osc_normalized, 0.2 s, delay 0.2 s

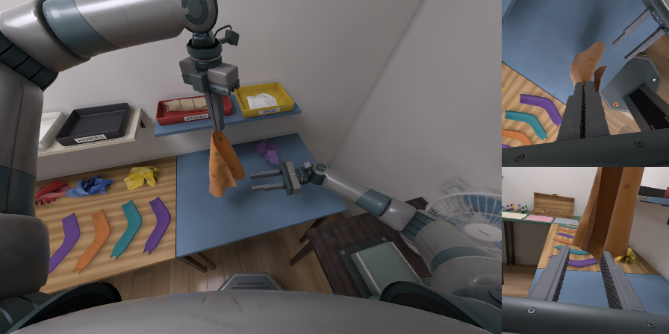R 490 -14 253, -11 99 -7, 99 11 0, 46. L 530 92 495, 0 0 -100, -48 -88 0, 2. Base. Head 0 52. Camera 132 -2 807, 62 0 -79, 0 -100 0

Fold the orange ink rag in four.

[-0.015, 0.146, -0.001, 0.001, 0.002, -0.028, 0.33, 0.000, 0.003, -0.001, 0.000, 0.000, 0.000, 1.00, 0.000, 0.000, 0.000, 0.000, 0.000]
